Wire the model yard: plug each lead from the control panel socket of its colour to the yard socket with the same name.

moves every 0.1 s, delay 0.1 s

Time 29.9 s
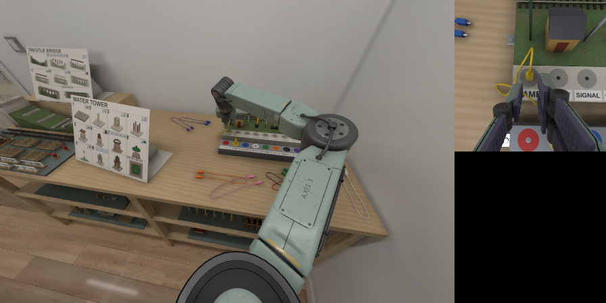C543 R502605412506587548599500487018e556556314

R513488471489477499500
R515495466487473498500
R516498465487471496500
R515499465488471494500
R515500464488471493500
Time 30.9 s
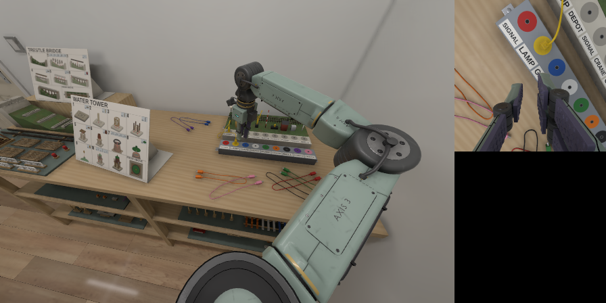C543 R517600377499599510566493575018e570553299

R513509463494472487500
R513513464495472486500
R512515464497472486500
R512515463499472487500
R512516462500472487500
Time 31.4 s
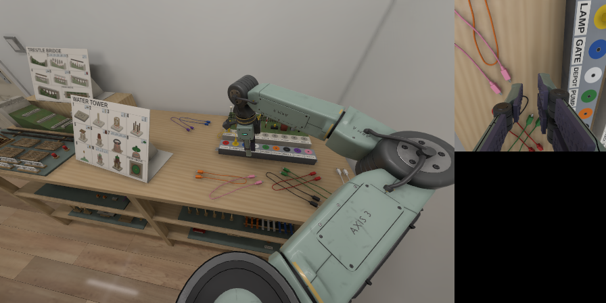C543 R523605358519598508518489598018e575551291

R512516463501473487500e515502473
R510515466502475488500e515503472
R509512471502479491500e513503473
R506508481501487494500e508501482
R503504491500494497500
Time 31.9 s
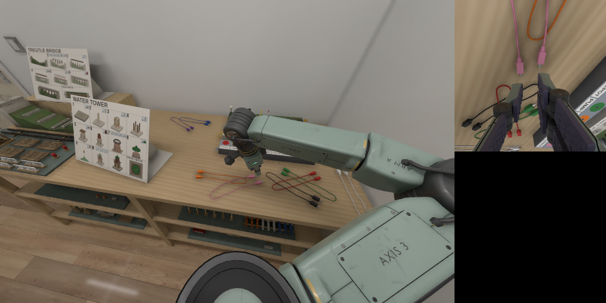C543 R529612341532592523472486595018e583552276

R501502497500498499500
hold
hold
hold
R499502500501501498500
R499506499504502495500
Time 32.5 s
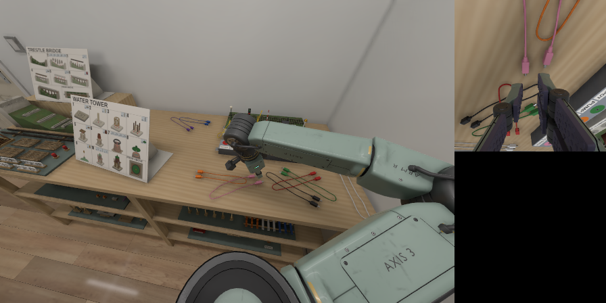C543 R529613339533591524469486594018e584552274

R498514499509504488500
R498521499512506482500
R497523499513506481500
R497523499512506483500
R499519499508504490500
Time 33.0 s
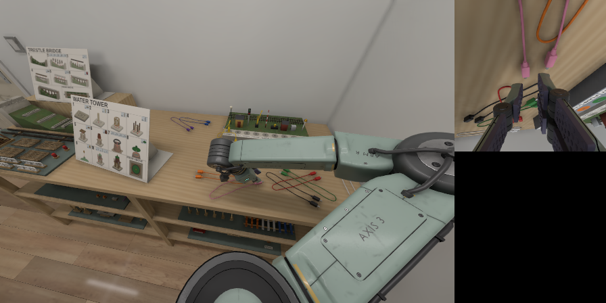C543 R528621339554577534472478593018e576547287

R500517499
R502511500501500499500
R504506501
R506503502
R506503502499500500482
